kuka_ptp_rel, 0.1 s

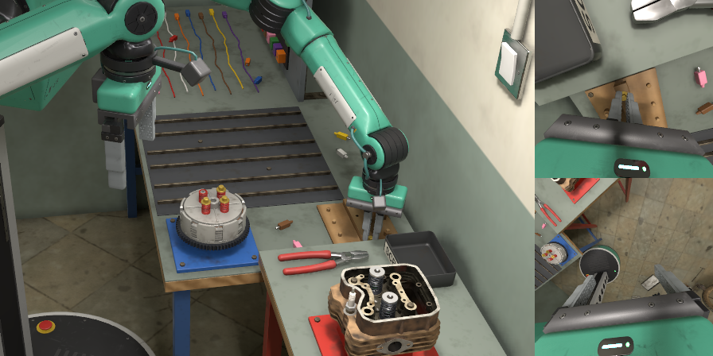R joints 155 82 -131 124 -70 105 -138, 394 -424 502, 0 0 -100, 0 -100 0, 110. L joints 73 11 -112 49 -86 60 -55, 707 108 33, 0 -1 -100, -100 10 0, 9. Torso joints 769. Base. Camera 728 -1354 1138, -14 82 -56, 98 20 5

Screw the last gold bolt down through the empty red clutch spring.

R: PTP_REL {A1 0.05, A2 0.05, A3 0.03, A4 0.07, A5 0.01, A6 0.05, A7 0.05}
L: PTP_REL {A1 1.08, A2 1.23, A3 -0.34, A4 3.22, A5 -0.50, A6 0.08, A7 3.92}
L: GRIP(0.3)
